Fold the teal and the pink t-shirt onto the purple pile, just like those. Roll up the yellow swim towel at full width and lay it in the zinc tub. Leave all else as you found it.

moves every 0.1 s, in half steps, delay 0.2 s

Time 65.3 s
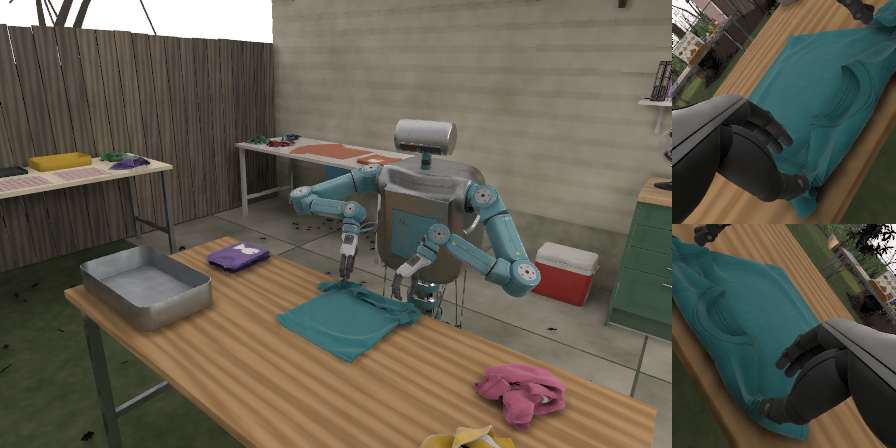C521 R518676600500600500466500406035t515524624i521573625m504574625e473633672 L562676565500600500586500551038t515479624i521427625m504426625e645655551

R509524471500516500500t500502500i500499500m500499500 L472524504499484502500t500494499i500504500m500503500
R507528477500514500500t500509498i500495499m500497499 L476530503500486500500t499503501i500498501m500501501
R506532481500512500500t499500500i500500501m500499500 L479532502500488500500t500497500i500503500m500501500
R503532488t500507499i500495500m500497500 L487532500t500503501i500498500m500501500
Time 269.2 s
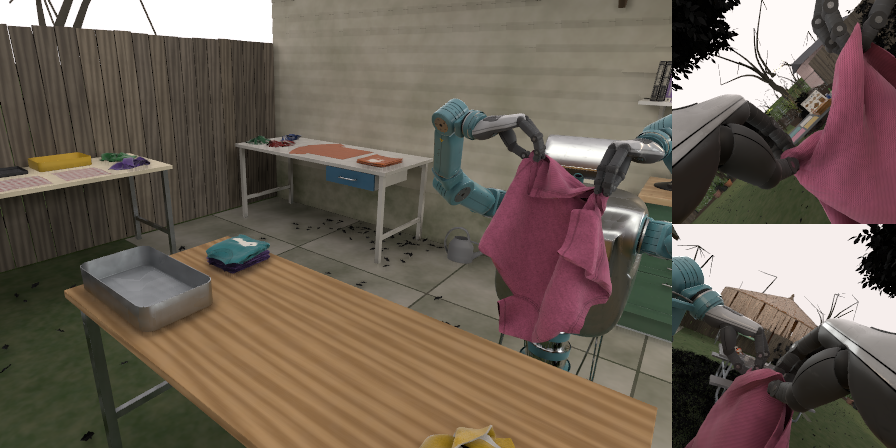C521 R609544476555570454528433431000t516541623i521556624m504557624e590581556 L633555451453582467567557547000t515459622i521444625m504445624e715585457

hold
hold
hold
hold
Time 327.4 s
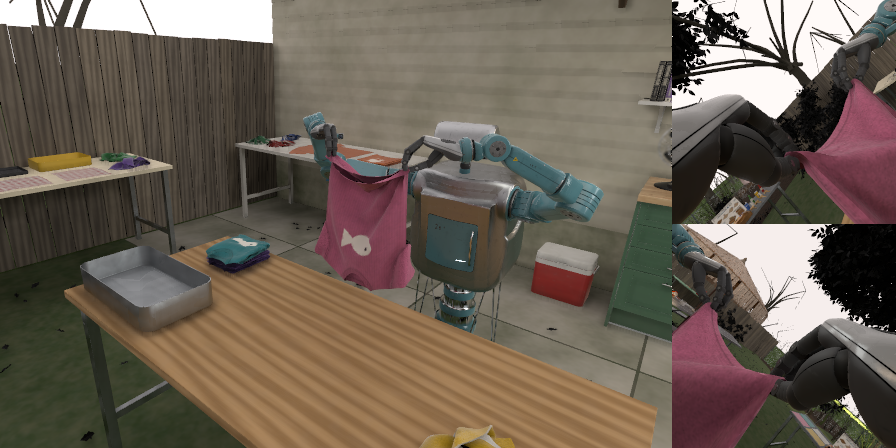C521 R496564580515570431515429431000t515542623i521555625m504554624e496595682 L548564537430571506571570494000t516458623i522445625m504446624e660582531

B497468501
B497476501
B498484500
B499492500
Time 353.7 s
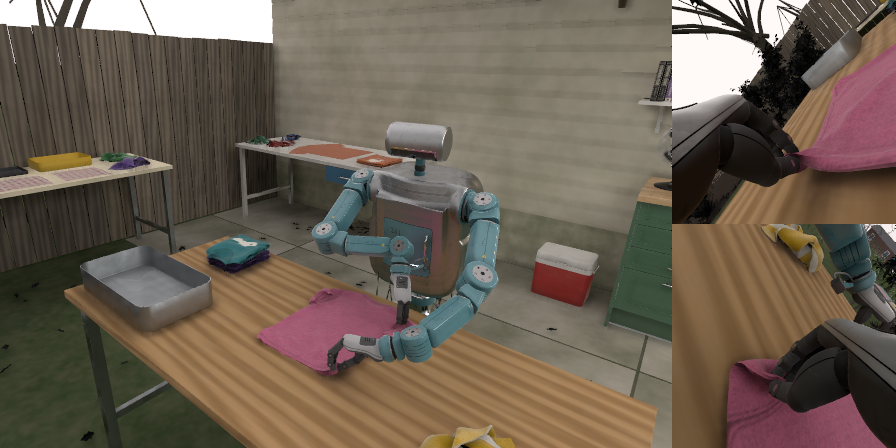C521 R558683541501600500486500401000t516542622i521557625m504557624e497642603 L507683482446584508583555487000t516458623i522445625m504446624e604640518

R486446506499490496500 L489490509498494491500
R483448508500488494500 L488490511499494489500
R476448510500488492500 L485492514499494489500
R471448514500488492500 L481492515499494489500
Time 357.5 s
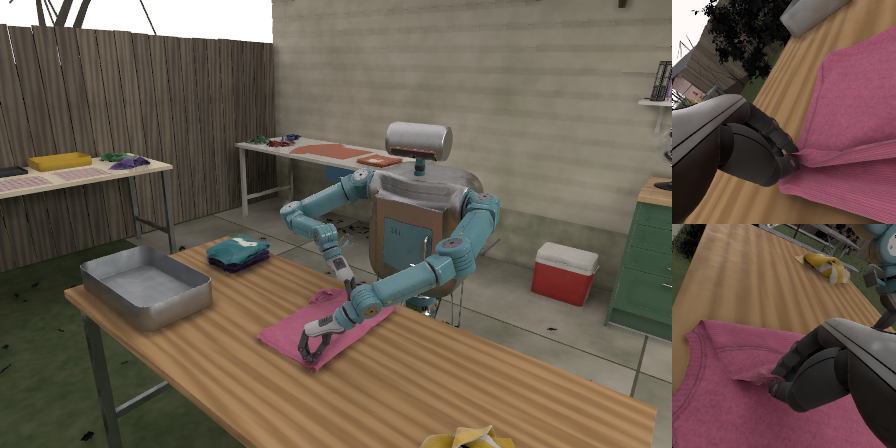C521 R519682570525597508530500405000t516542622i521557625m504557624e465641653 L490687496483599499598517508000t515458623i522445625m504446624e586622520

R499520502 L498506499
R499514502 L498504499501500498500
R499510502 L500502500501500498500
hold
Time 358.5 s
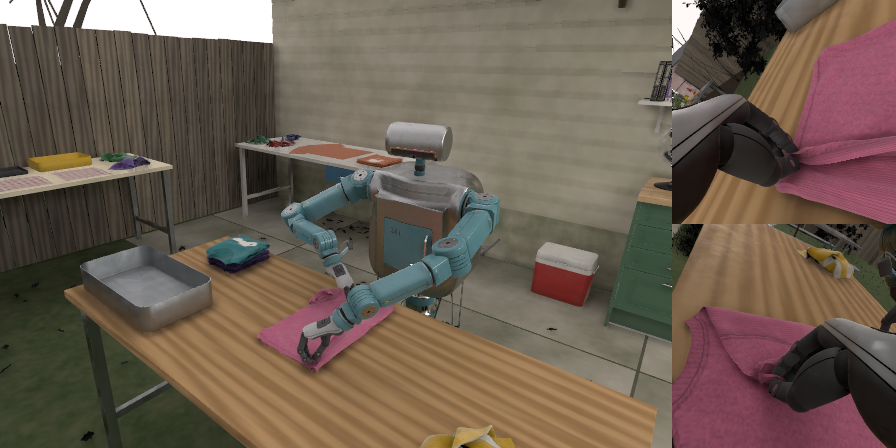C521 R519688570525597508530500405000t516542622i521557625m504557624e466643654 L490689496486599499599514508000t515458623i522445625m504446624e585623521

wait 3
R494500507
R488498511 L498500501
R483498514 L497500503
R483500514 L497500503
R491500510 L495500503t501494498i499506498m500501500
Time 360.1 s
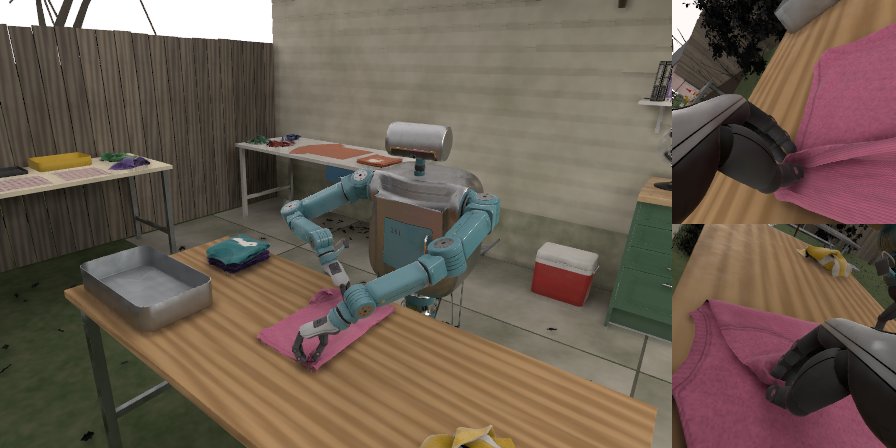C521 R516687574525597508530500405014t515533624i521562625m504562625e465642658 L488688497486599499599514507015t515468624i521438625m504438625e582624523

R486464504498500508500t500499500i500501500m500501500 L478500531500512500500i500497500m500497500
R482458503497500510500t500496500i500504500m500503500 L479500536500510500500t500503500
R479462500498500508500t500498500i500502500m500501500 L483496530500506500500t500503500i500497500m500497500
R478468498496500507500t500497500i500503500m500503500 L486494525
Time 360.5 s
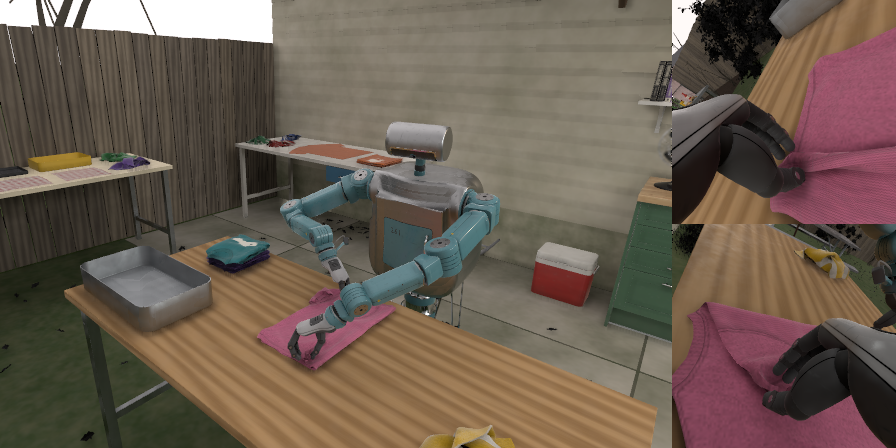C521 R514682574521597507530500405023t515528625i521566626m504566625e463638659 L484689501486599500599514502024t515472624i521434625m504434625e579625526

R473470492496502507500i500501500m500501500 L489490522
R468474488494502507500t500498500i500502500m500502500 L492486521
R467476486494502507500 L497484518t500501500i500499500m500499500
R467482484494504507500 L499482512
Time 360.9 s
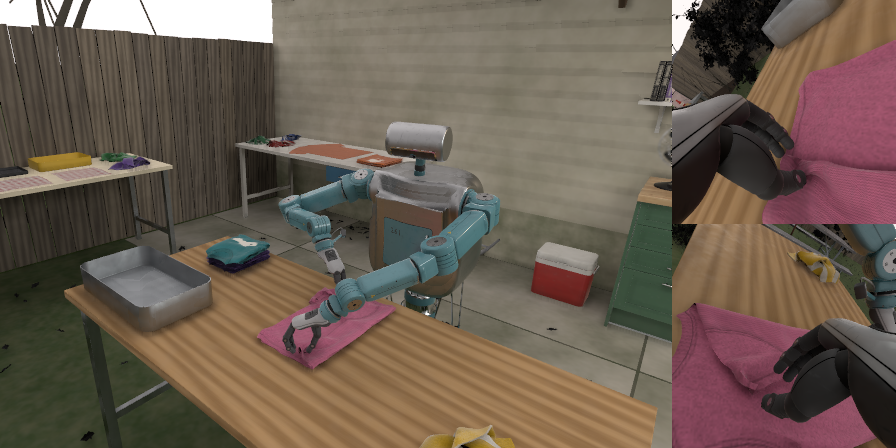C521 R508675573516599504529499404028t515525625i521569626m504568625e462635659 L482687507486599500599514501028t515475624i521431625m504431625e578623526

R472486483494504505500e496486501 L502482509
R477490487495502503500 L502486507
R484494491498502501500 L501490504e501484496
R491498495498502501500
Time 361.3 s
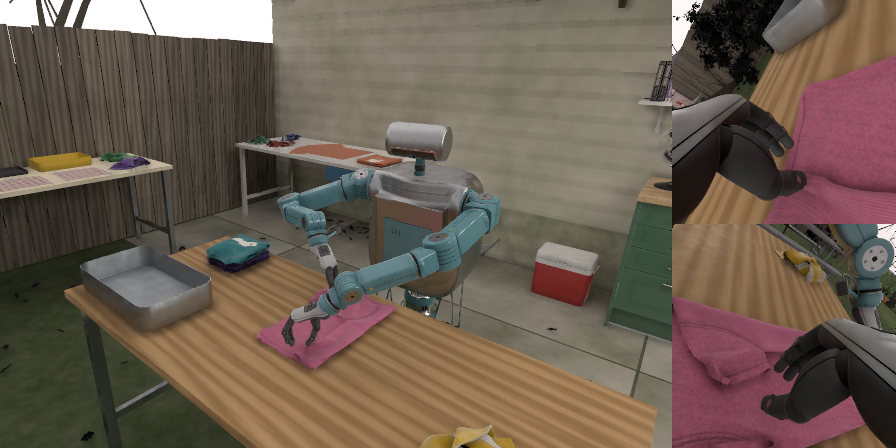C521 R502671570512599499527496404030t515524624i521570626m504569625e461632660 L482683509486599500599514501030t515475624i521431625m504431625e579619524

hold
hold
hold
hold
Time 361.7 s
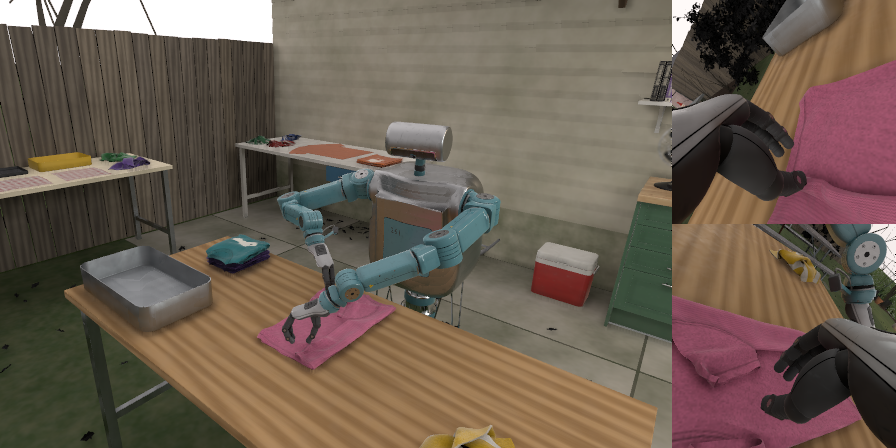C521 R500671569511599497526494404030t515524624i521570626m504569625e461632660 L482682510486599500599514501030t515475624i521431625m504430625e579618524

R485498500m500501500 L504490507
R468496501t500499500 L510480515500498500500
R445492502499500502500 L517468526500496500500
R429490502499500504500i500501500 L523462536500494500500
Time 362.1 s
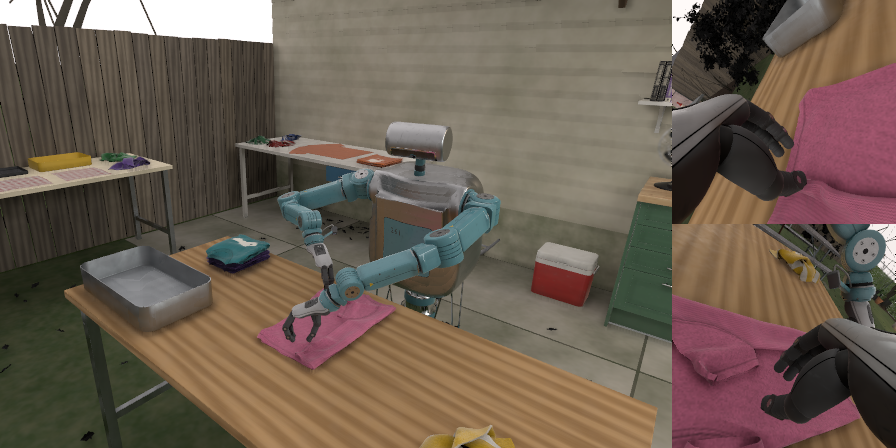C521 R497671569512599497526494404031t515524624i521570626m504570625e461631661 L483680511486599500599514501030t515475624i521431625m504430625e580615522

R417492498499500504500 L528458546500494500500e520424487
R416494494499500504500t501499500m500501500 L530460555501494498500e523432492
R424496484499500504500 L530468559502494499500e521450494
R433498474500500506500 L530476561502492501500e524472490
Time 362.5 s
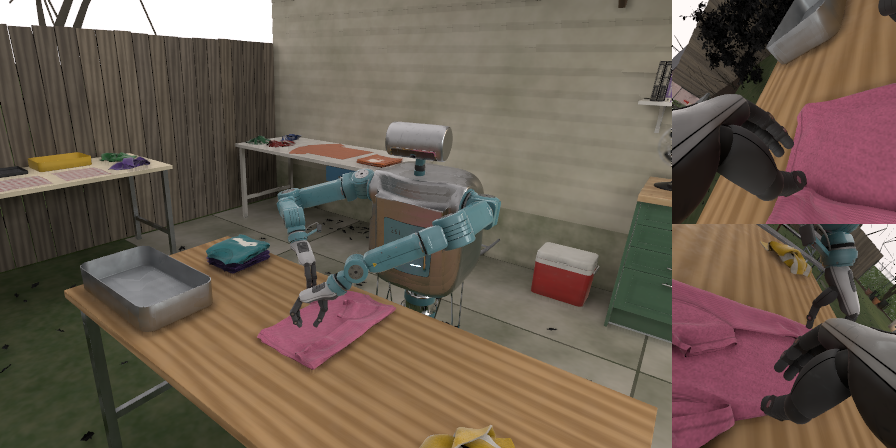C521 R480669568509600497527494404032t515524624i521571626m504571626e460629664 L488672520486599499599514505030t515475624i521431625m504430625e585600520

R446500463500500506500 L529488565501492498500e522490490
R455502455 L526494566501492498500e512500493
R459508448501500504500 L525502572501492498500e501506498
R460512444502500507500 L523504578501492498500e493508502
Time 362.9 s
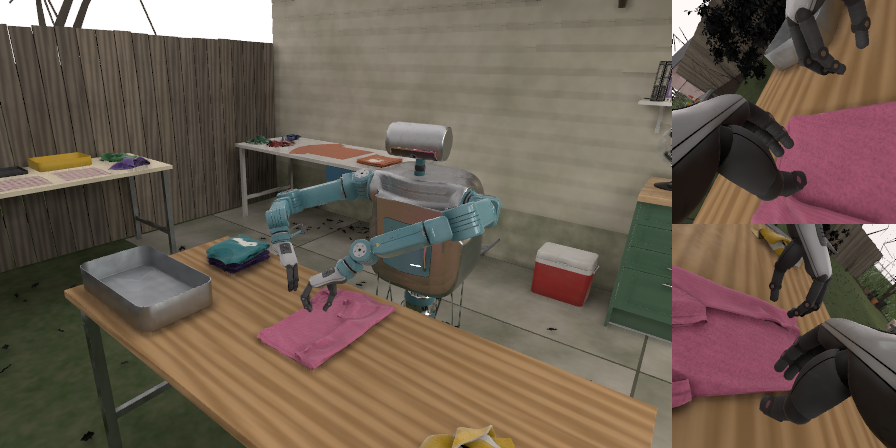C521 R467669560506600497527495404033t515523624i521571626m504571626e460629656 L495669536487599498598513511030t515475624i521431625m504430625e589596518

R463518443502502507500 L520508581501492496500e483510508
R465518444502502507500 L519508583502492494500e473508515
R468522447503500505500 L517512584502492492500e465508521
R469522449503500505500 L515512584502492494500e462506524
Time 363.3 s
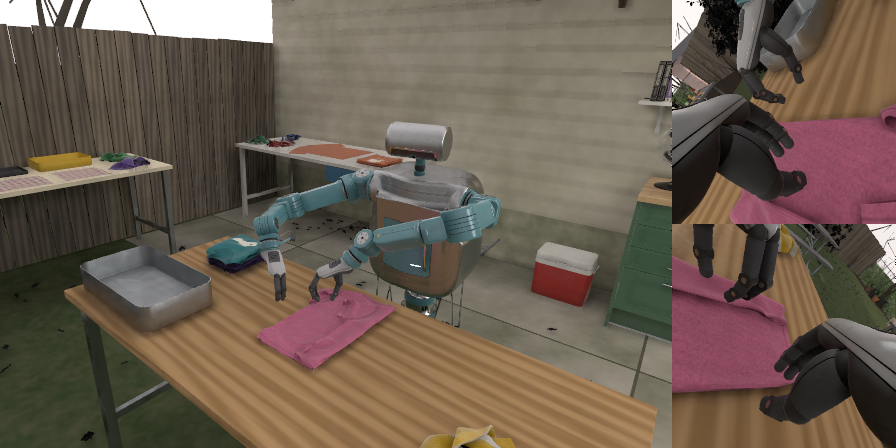C521 R460672550502600499527498404033t515523624i521571626m504571626e462629643 L499670550489599498598511517030t515475624i521431625m504430625e586598519

R474524453 L513516581502492494500e458508529
R480526456 L512518581502490494500e455512533
R486528456 L510522580502490492500e451516538
R492532458 L507526575502490492500e453524540
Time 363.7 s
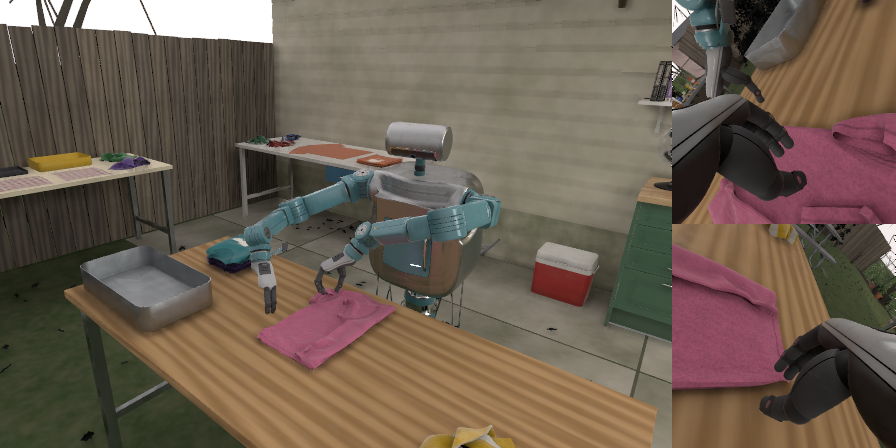C521 R454678538501600500527500404033t515523624i521571626m504571626e467629629 L502674570494600499597506524030t515475624i521431625m504430625e577600525

R496530463 L503528566502490492500e461544534
R498526470 L502524557502492494500e471560527
R501522477 L501520544501494496500e479554523
R501514484 L500514529501496498500e487536517
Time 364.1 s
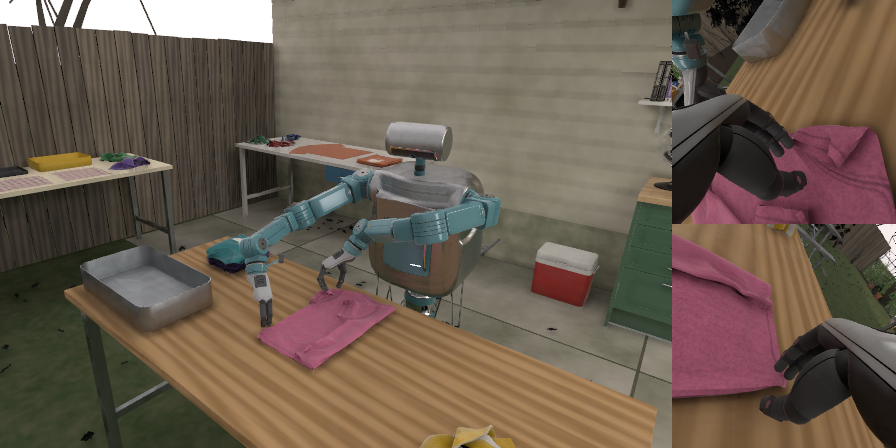C521 R453684531501600500527500404033t515523624i521571626m504571626e474629618 L503679584499600500595501530030t515475624i521431625m504430625e569608533

R500508492 Le493518508
L501502504
hold
hold
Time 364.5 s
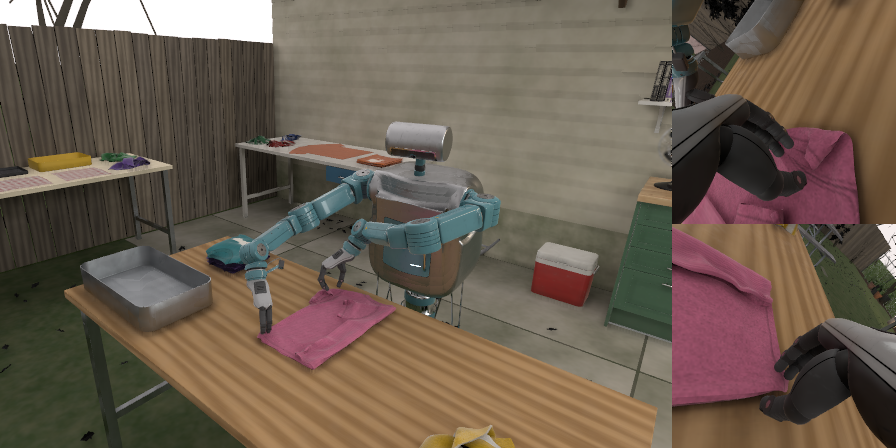C521 R453686529500600500527500404033t515523624i521571626m504571626e477629614 L503681586500600500595500532030t515475624i521431625m504430625e567613535

hold
R500502500 L498504501500498500500e499512502
R500506500 L497510503e499522504
R501510498 L496516507500496500500e498528508
R501512498 L493518508500494500500e497532512
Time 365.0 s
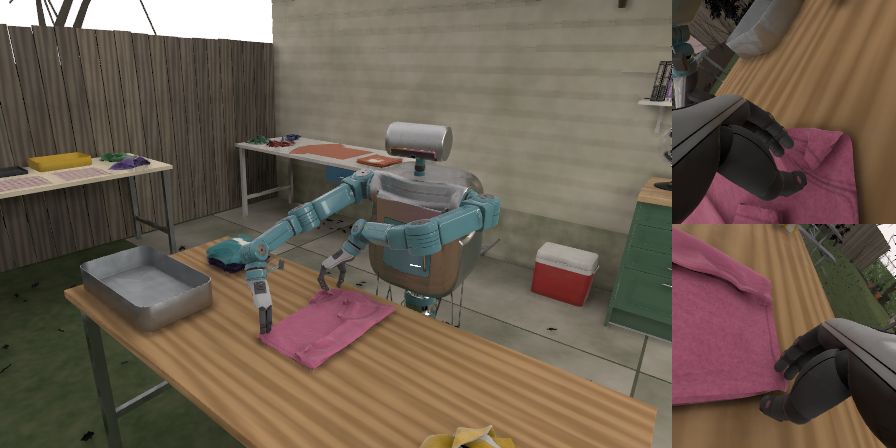C521 R453686530500600500527500404033t515523624i521571626m504571626e477629614 L503682587500600500595500532030t515475624i521431625m504430625e567615535

R501514498 L493522510500492500500e495536515
R501516498 L493524510500490500500e495536517
R501514498 L493522510500492500500e495534515
R501512498 L493520508500494500500e496530513
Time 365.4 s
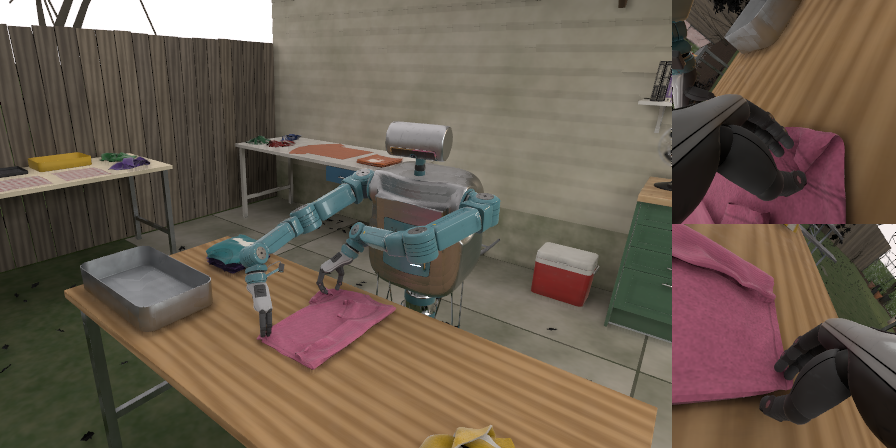C521 R453689529500600500527500404033t515523624i521571626m504571626e479629612 L502686589500600500593500538030t515475624i521431625m504430625e566623538

R499508498 L496516505500496500500e499528510
R499506498 L497510503500496500500e502524507
hold
R500504500
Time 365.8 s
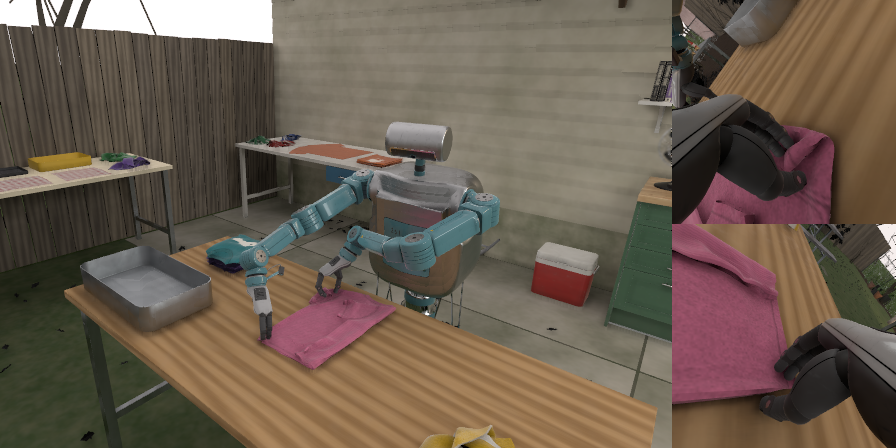C521 R453690529500600500527500404033t515523624i521571626m504570625e480630610 L501689590500600500591500541030t515475624i521431625m504430625e565628541

Ri500501500
hold
Ri501502500m500502501
Rt500501500i500499500m500500501 Lt501500500
Ri500499500 Lt501495500i500502500m500501500e504512501
Lt501500500i500499500m501500500
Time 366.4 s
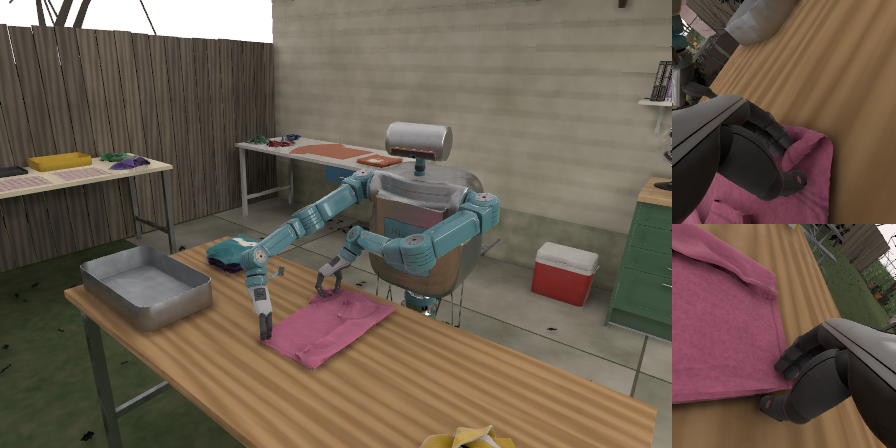C521 R453690529500600499527499404033t515523624i521571625m504570625e480630610 L501689590500600500591500541030t515475624i521431625m504430625e565629541

Ri500499500 L500502500t500495500i500503500m500502500
Lt500502500i500501500m500501500
Rt500502500i500498500m500499500 Lt500498500
Rt500507499i500496499m500498499 Lt500501500i500501500m500501500e504512501
Rt500501500i500499500m500499500 Li500500501m500500501e508520502
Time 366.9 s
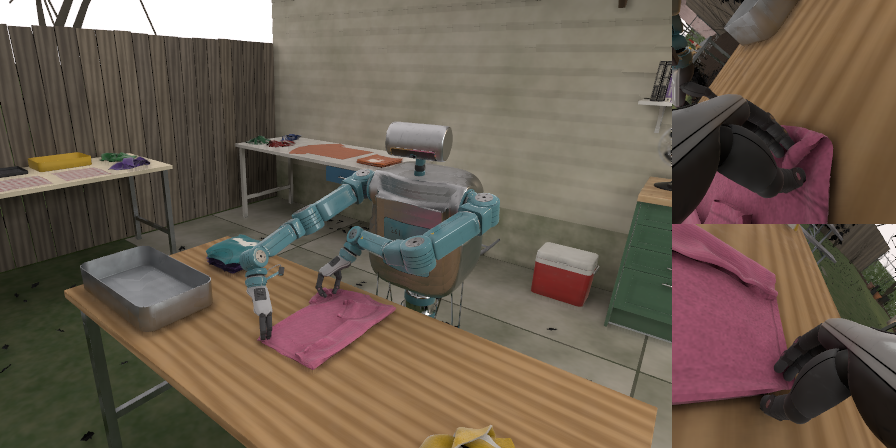C521 R453690528500600499527499404030t516524624i521569625m504569625e481630610 L501690590500600500591500541026t515473624i521432625m504432625e566630541

Rt500504499i500497499m500499500 L498500499t500496499i500503500m500501500
Rt499500501i500499501 Lt500501500i500501500e504514501
Rt500501500i500499500 Lt500496499i500503499m500502499
Rt500506499i500496499m500498500 Lt500501501i500501500m500502500
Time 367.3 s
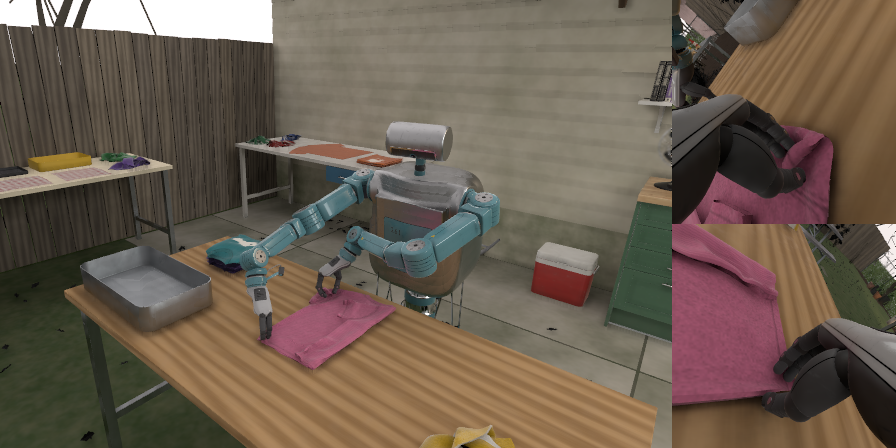C521 R453691528500600499527499404024t515528624i521566625m504568625e481630610 L500689590500600500591500541023t515471624i521434625m504433625e567634541

Rt501512497i500492498m500496500 Lt500499500i500502500m500501500
Rm500496499 Lt500495499i500504499m500502500
R500502500i500496499 Lt500499500i500501500m500500501
Rt500505499i500497500m500497500 Lt500497500i500502500m500501500
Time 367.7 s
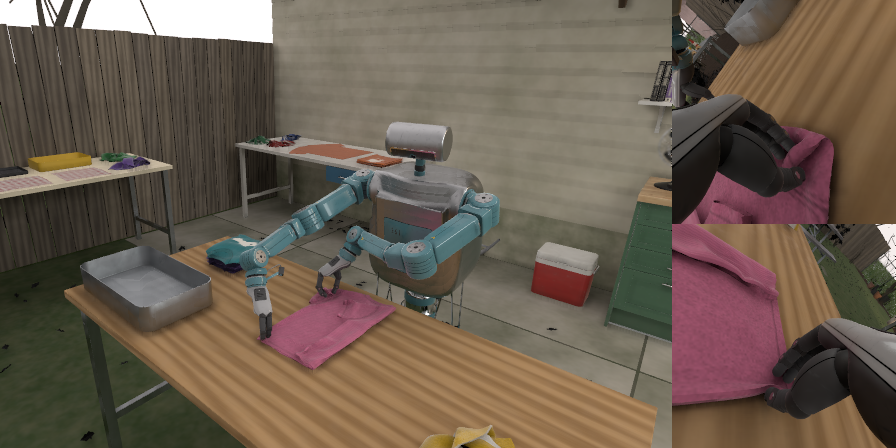C521 R453691529500600500527499404010t516537622i521560624m504564624e480630610 L500689590500600500591500541020t515470624i521437625m504434625e567634541

Rt500503499 Lt500503501i500498501e504510501
Lt500497499i500502499m500502499
Rt500499501 Lt500492498i500506498m500504499
Rt499496502i500501501 Lt501489497i500508498m500505499
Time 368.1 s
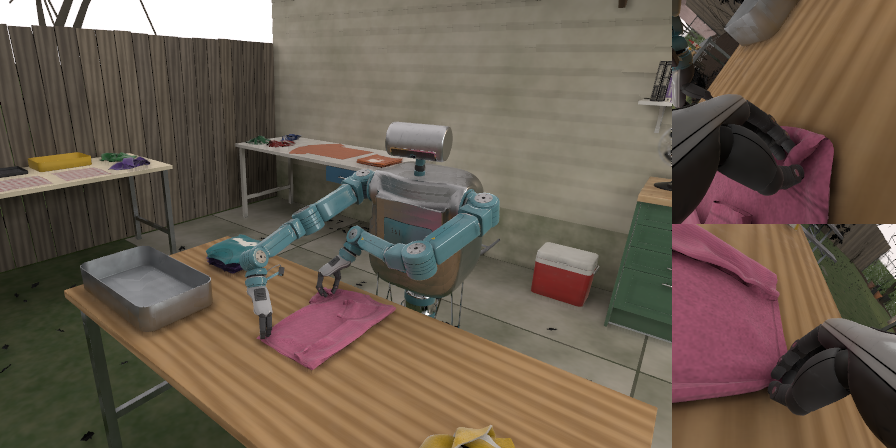C521 R453691528500600500527500404003t516541621i521558624m504561624e481630610 L500690590500600500591500541018t515469624i521437625m504435625e568636542

Rt499495502i500502501 Li500505499
Lt501495499i500503500
R500502500t500496501i500503500m500501501 Lt500496499i500502499m500502499e505514504
Ri500502501m500502501 Li500503499m500502500
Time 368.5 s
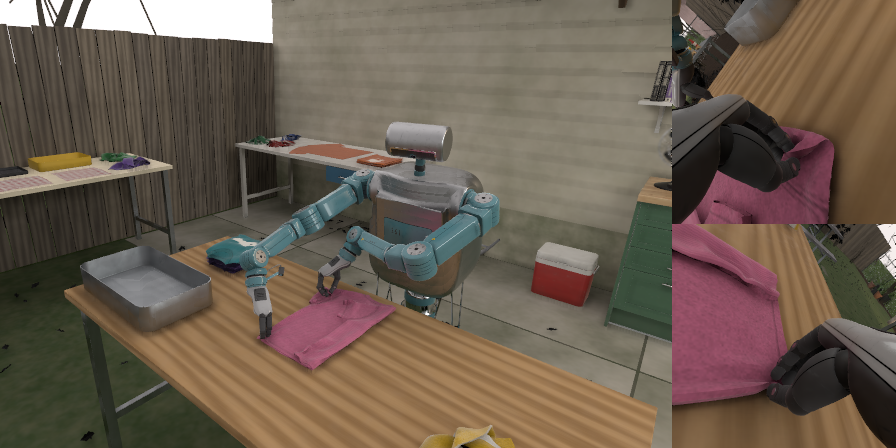C521 R453691528500600500527500404008t515537623i521558625m504561624e481630610 L500689590500600500591500541003t516459621i521444624m504440624e568636542

Rt500503500i500499500m500501501 Lt500496499i500504499m500502500e507520504
Rt501509498i500495499m500499500
Rt501512497i500493498m500498500 Lt500496499m500502500
R500502500t501508497m500498499 Lt500495499i499504499
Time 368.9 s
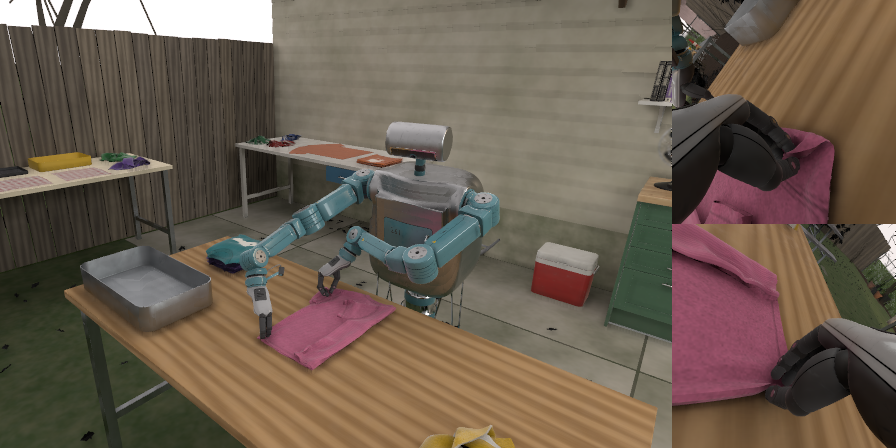C521 R453691528500600500527500404006t516538623i521558624m504561624e481630610 L501690590500600500591500541001t516459622i521444624m504442624e569639542

Rt500505498m500498500
Rt500506498i499495499m500498500 Li500505498m500502499e503510503
Lt500494498i500506498
L499502502e507518506
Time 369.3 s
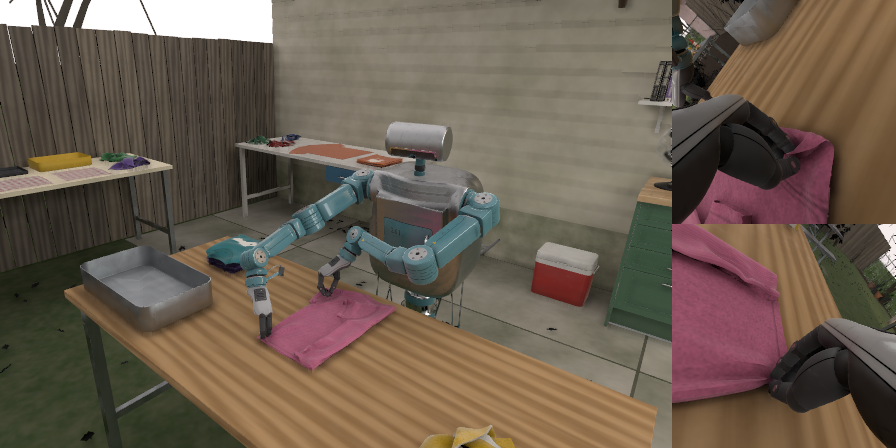C521 R453691528500600500527500404000t516542622i521555624m504559624e481629610 L500689590500600500591500541001t516459622i521444624m504443624e569640543

Rt501507498i500494498m500498500 Le507518506
Lm500502500
hold
Rt501508498
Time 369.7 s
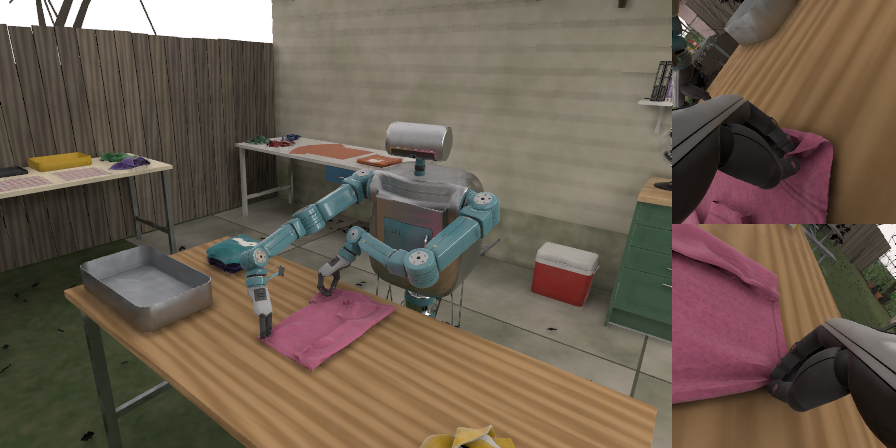C521 R453691528500600500527500404000t516542623i521555625m504557624e481629610 L500690590500600500591500541000t516459622i521444624m504443624e570643544

R500502500m500499500 Lt500493498m500502499
Rt501508497i499493498
Rm500498500
Rt501508497 Li500507498
Lm501503499
Ri500492497
Lt500492497
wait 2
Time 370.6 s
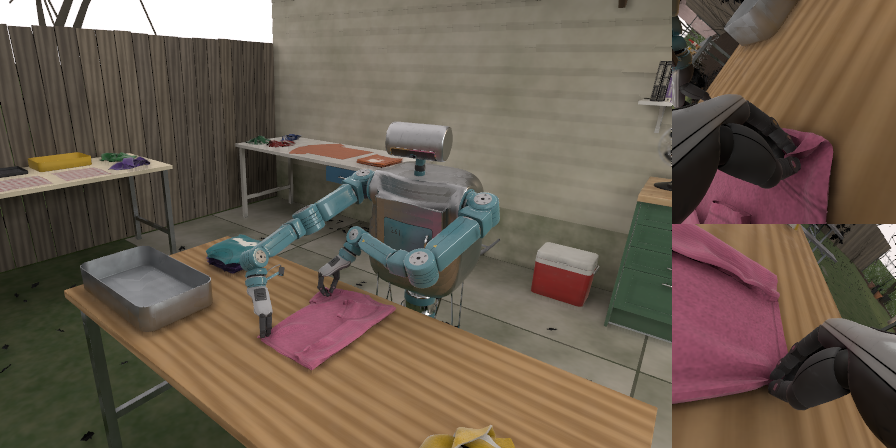C521 R453691528500600500527500404000t516542623i521555625m504555624e481629609 L500690590500600500591500541000t516459623i522444625m505444624e570643544

hold
R500500500 L498490499
R501496498 L499478498502504501500
R501490498 L501466496501506502500
R503486497 L502456494503508503500
R505484497 L503450490504510501500
R506484495 L505448489506512502500
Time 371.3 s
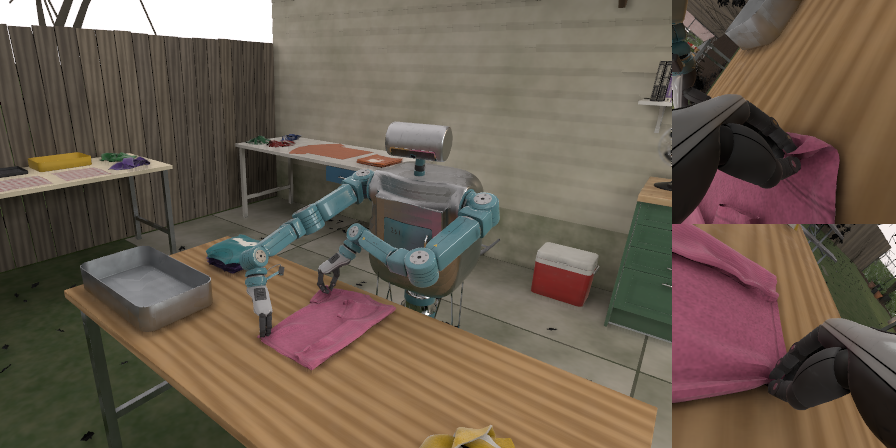C521 R453689528500600500527500404000t516542623i521555625m504555624e480629610 L500683590499600501593500538000t516459623i522444625m505444624e570640541

R506484493 L508452488506514502500e512466466
R509486492 L511454484506514502500e515464463
R513488491498502499500 L517456478508514502500e527472460
R516490488 L526458470508516500500
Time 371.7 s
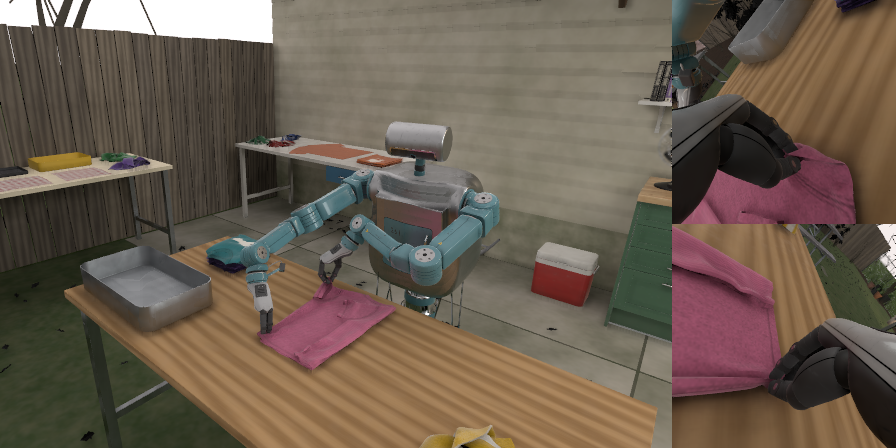C521 R455686527500600500527500404000t516542623i521555625m504555624e480628611 L502674588498600505595501530000t517459623i522444625m505444624e573634535

R519492487496504499500 L531462465508516500500
R520494483496504499500 L536472463510516501500
R517498486496504499500 L536484463510516503500
R519498485496504499500 L538496463508516502500
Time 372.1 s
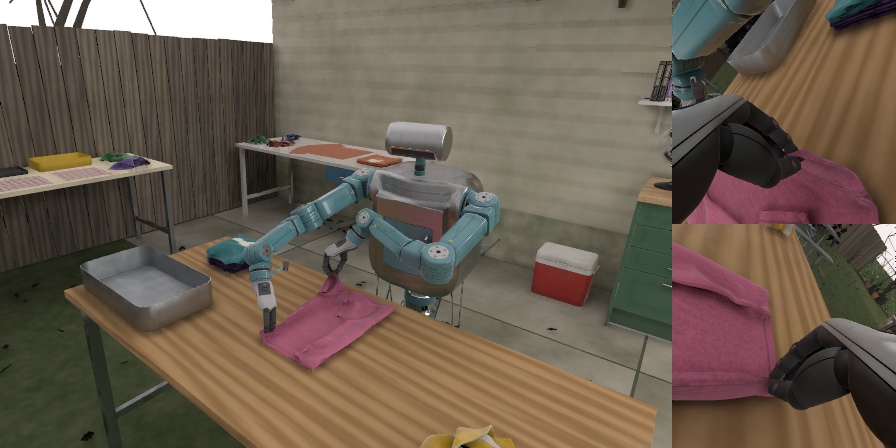C521 R458684524501600498524498403000t516542623i521555625m504555624e479629612 L507665582498599511598500519000t517459623i522444625m505444624e582631525

R518502489496504499500 L540506464506516500500
R516504488496504499500 L540512462507516498500
R514506488496504499500 L540516462506514500500
R516506488496502499500 L540520464506514500500
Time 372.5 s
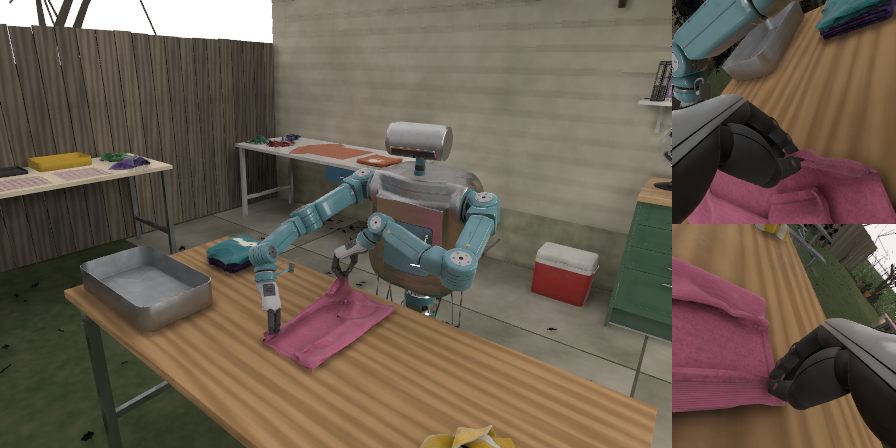C521 R462684521501600495522495403000t516542623i521555625m504555624e479630613 L515665574498599517600500507000t517459623i522444625m505444624e596632518

R514504489496502499500 L539522468506512500500
R511504491 L534526470506510500500
R511506493498502499500 L531532472506510500500
R509508492 L531536474504508499500e548504491
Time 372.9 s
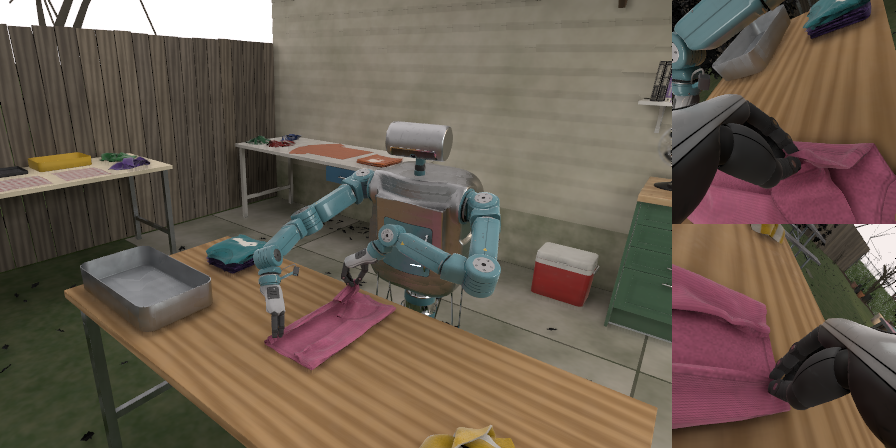C521 R465685519502600493520492402000t516542623i521555625m504555624e480632612 L525670566500598522600501497000t517459623i522444625m505444624e609635514

R506506493498502501500 L525538478505506497500
R506504495 L520536483502506499500
R502504499 L514528488502504499500
R502504499 L511520493
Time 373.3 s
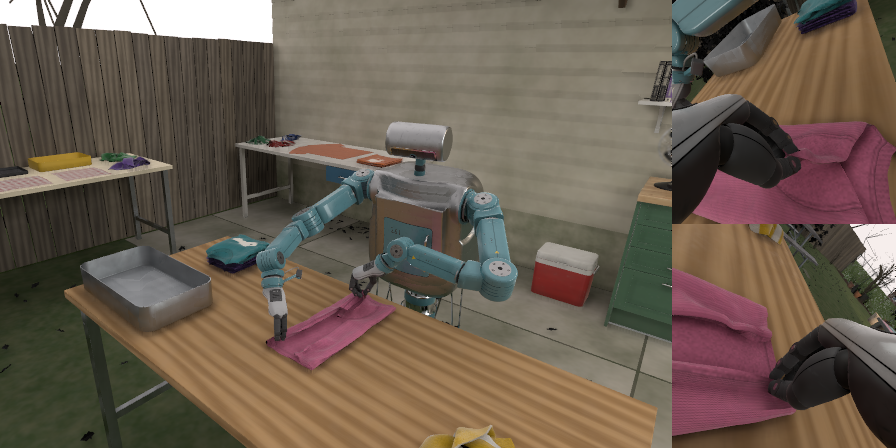C521 R467686517501600491519491402000t516542623i521555625m504555624e480633612 L530676562502597525600500492000t517459623i522444625m505444624e618636513

L506510495
hold
hold
hold
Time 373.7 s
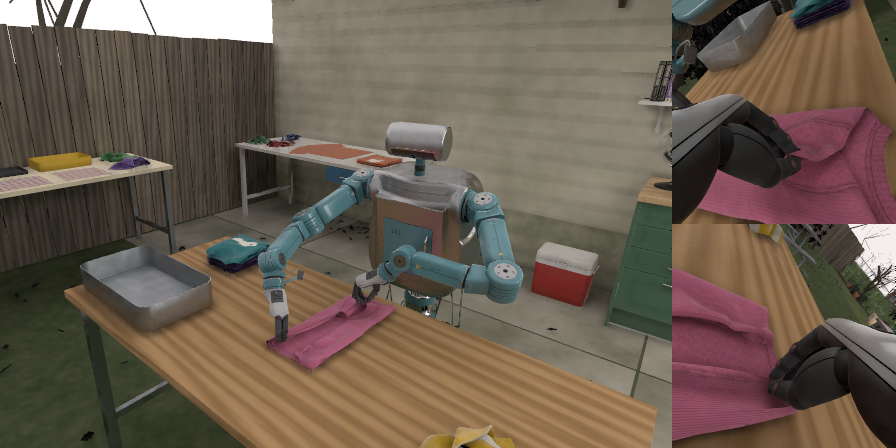C521 R467687517501600491518491402000t516542623i521555625m504555624e481633612 L531680560503597526600500491000t517459623i522444625m505444624e620637513

R505502497 L508512494500502500500
R509506492498500499500 L518522489
R514508489 L525530485500502500500
R514506488498500499500t501509497 L525530485
R511504491t500506498i499494498 L516520488500502500500
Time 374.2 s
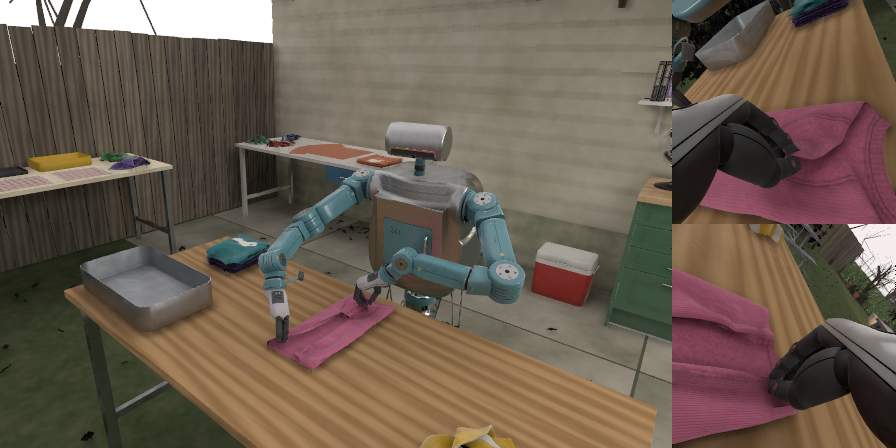C521 R468688516502600490518490402000t516542623i521555625m504555624e482634611 L534683559503597526599500490000t517459623i522444625m505444624e624638513

R504502493t500498500i500500499m500503501
R500500494t499493501i500504500m500504501 L501500498t499496499i499505499m500501500
R500498494t500492501 Lt499503501i499499500m499497501
R502498494t500490501i500508501m500506501 Lt498509501i500494500m499494501
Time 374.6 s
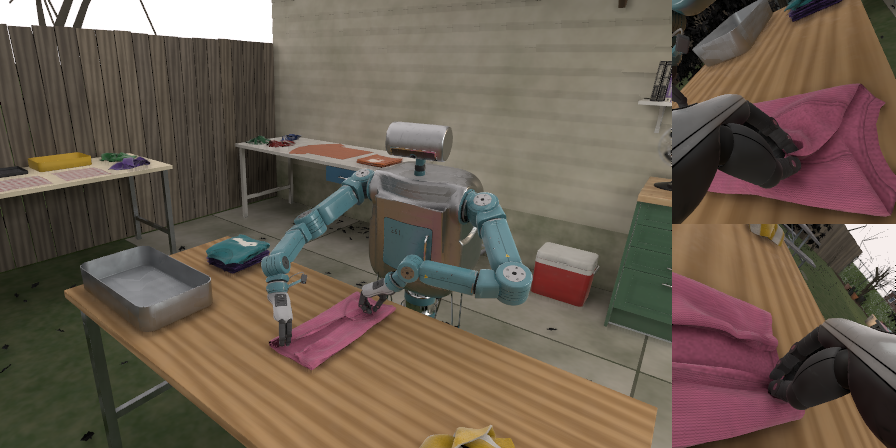C521 R470688514502599490518490402000t515541623i521556625m504556624e483633609 L537686557503597526599500489000t517459623i522444625m505444624e626638514

R500500494t500495501i500503501m500503501 L500498500t499507501i500495500m500496500
R502500492t500494500i500506500m500506500 L502494499t499510501i500491501m500493501
R509500492t500498500i500502500m500502500 L503488497498500501500t500504500i500497500m500497500
R517498491t500495500i500505500m500505500 L505472491493496502500t500507500i500493500m500493500
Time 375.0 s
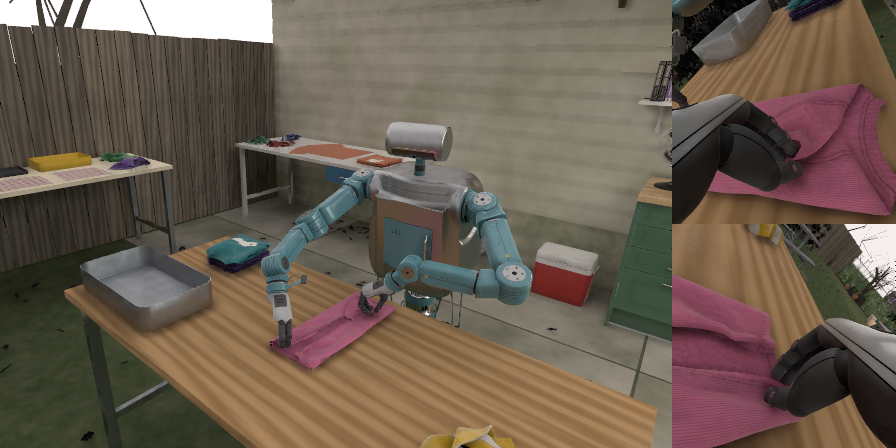C521 R470688513502599490518490402015t515532625i521562626m504562626e485633607 L537686557503597526599500489012t515466624i521440625m504439625e627638513

R524496490500502500500t500498500i500502500m500502500 L507454483489490501500t500502500i500499500m500498500
R518490497500504500500t500495500i500504500m500504500 L501454469487484502500t500505500i500495500m500495500
R504484507500508500500t500498500i500502500m500502500 L488462457487480502500t500503500i500498500m500498500
R494478513500512500500t500496500i500504500m500504500e467490528 L472472446489476503500t500504500i500496500m500496500
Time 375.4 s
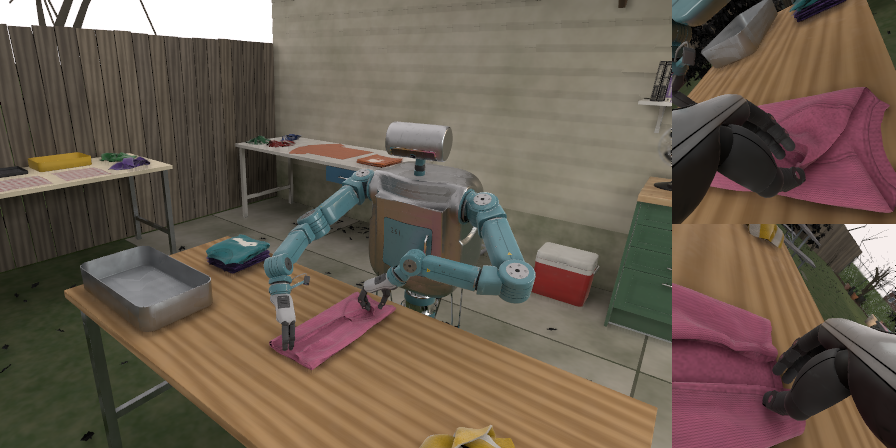C521 R474687511502599490518490402023t515528624i521566625m504566625e485633607 L538679554501598520600500494024t515472624i521434625m504434625e628634512

R492476514500516500500t500498500i500502500m500502500 L461476434488472505500m500498500
R491474516502520499500t500497500i500503500m500503500 L455480428488470505500t500503500i500497500m500498500
R489476516502520499500 L451484427489470503500m500498500e466490496
R488482513502520501500t500498500i500502500m500502500 L450490431491472502500e461490497
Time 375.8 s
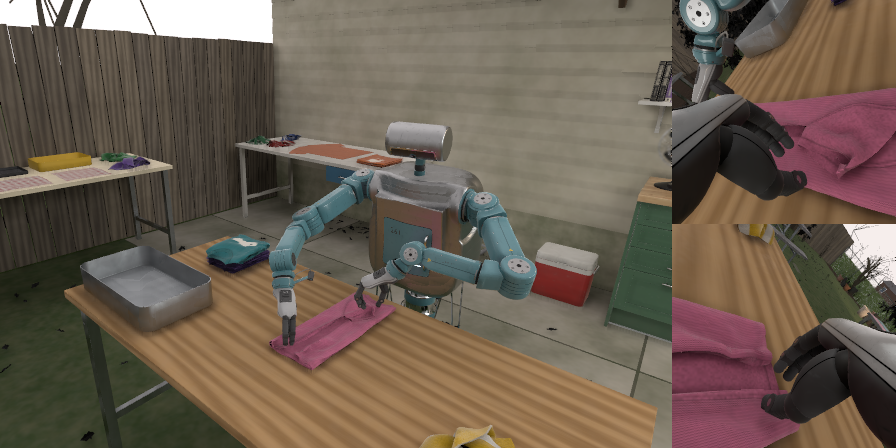C521 R473683513500600490508490401030t515525624i521570625m504570625e478631613 L531673541495599511599503512031t515476624i521430625m504430625e625632511

R489490509502518501500t500498500 L450496437494476500500t500501500i500499500e460494501
R489494507502516499500 L451500442494480498500
R489496507502516499500i500501500m500501500 L453502442494482498500t500501500i500499500m500499500
R489498509504518499500 L453504442494482498500
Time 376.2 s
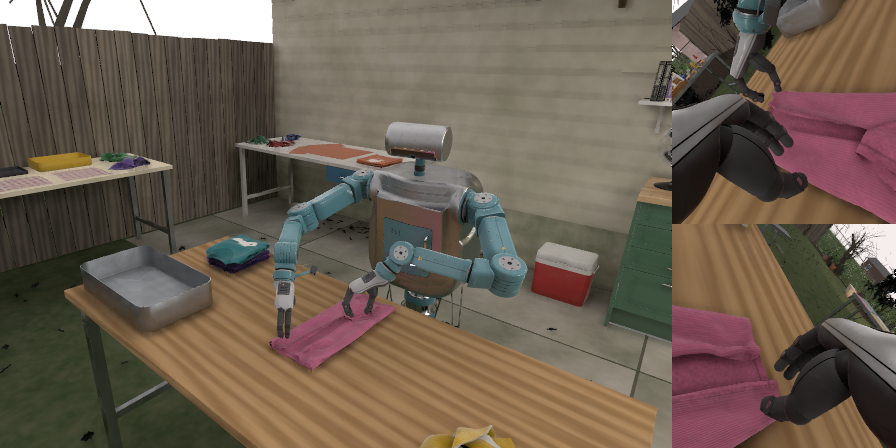C521 R470679516499600492494492401034t515522624i521572625m504572626e476629616 L521671527493600505595505530035t515478624i521428625m504428625e616631511

R489498507504518499500t500499500 L452506444494482498500
R489496507504516499500 L450510443497484497500
R489496507504516499500 L448512443497486497500
R489498507504516499500 L448514443497486497500
